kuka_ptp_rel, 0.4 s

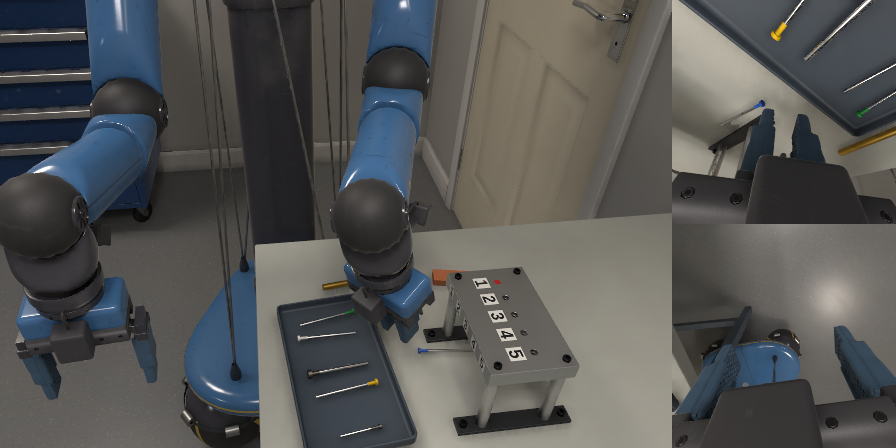R joints 8 24 83 0 -108 -8, 571 -283 77, 0 0 -100, 0 -100 0, 94. L joints -22 31 65 -12 -110 -38, 544 75 50, -16 27 -95, -84 -54 -1, 20. Torso joints 672. Camera 1004 -116 595, -77 18 -61, 21 98 1

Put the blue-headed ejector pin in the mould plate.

R: PTP_REL {A1 0.00, A2 -0.02, A3 0.05, A4 0.00, A5 -0.02, A6 0.00}
L: PTP_REL {A1 -1.72, A2 -3.55, A3 5.37, A4 -8.51, A5 2.83, A6 -26.45}
